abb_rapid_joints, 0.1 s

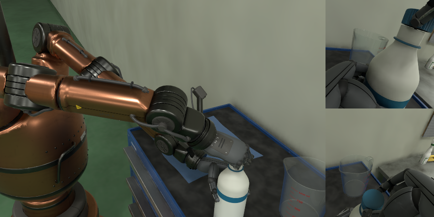R joints 17 69 43 36 -43 39 26, 766 -164 211, 14 56 -82, 97 -24 0, 19, tips 13 17 104, 12 59 105, 6 38 52, -9 35 47. L joints -28 102 -46 29 23 -10 86, 767 -159 94, 52 -77 -37, -83 -55 -1, 63, tips 12 -1 104, 17 -76 106, 3 -76 105, -11 -76 102. Torso joints 273. Camera 796 -710 645, -30 81 -51, 94 35 -1
T_ROB_R: MoveAbsJ [17.1,69.4,43.0,36.2,-42.5,38.8,25.8], vmax, fine, tool0;
T_ROB_R: g_MoveTo 19.4;
T_ROB_R: Set_thumb [12.8,16.6,104.2];
T_ROB_R: Set_index [12.5,59.5,105.3];
T_ROB_R: Set_middle [5.6,37.7,52.4];
T_ROB_R: Set_ring [-8.5,35.0,47.0];
T_ROB_L: MoveAbsJ [-28.4,102.0,-46.5,28.7,22.9,-10.1,85.5], vmax, fine, tool0;
T_ROB_L: g_MoveTo 62.6;
T_ROB_L: Set_thumb [12.4,-0.8,104.3];
T_ROB_L: Set_index [17.3,-75.8,105.6];
T_ROB_L: Set_middle [3.2,-76.2,105.2];
T_ROB_L: Set_ring [-10.7,-76.4,102.1];
Set_torso [272.8];

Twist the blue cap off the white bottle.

T_ROB_R: MoveAbsJ [16.2,68.9,43.0,34.8,-42.2,40.3,25.7], vmax, fine, tool0;
T_ROB_R: g_MoveTo 4.3;
T_ROB_R: Set_thumb [12.8,26.8,102.2];
T_ROB_R: Set_index [13.7,49.6,103.1];
T_ROB_R: Set_middle [5.6,37.2,53.1];
T_ROB_R: Set_ring [-9.0,35.4,46.6];
T_ROB_L: MoveAbsJ [-28.2,101.9,-46.2,28.5,22.5,-10.0,85.7], vmax, fine, tool0;
T_ROB_L: g_MoveTo 47.8;
T_ROB_L: Set_thumb [14.7,-48.8,93.4];
T_ROB_L: Set_index [17.3,-46.9,101.7];
T_ROB_L: Set_middle [3.7,-60.4,102.5];
T_ROB_L: Set_ring [-10.5,-68.3,102.0];
